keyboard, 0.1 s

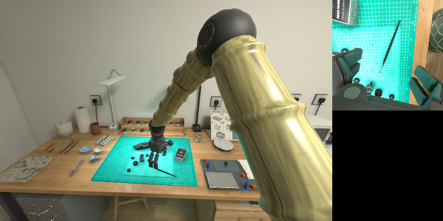R -46 556 591, 0 100 0, -38 0 -93, 112. Base. Camera 646, 0 38 93, 100 0 0

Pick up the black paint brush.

> f2 w1 e1
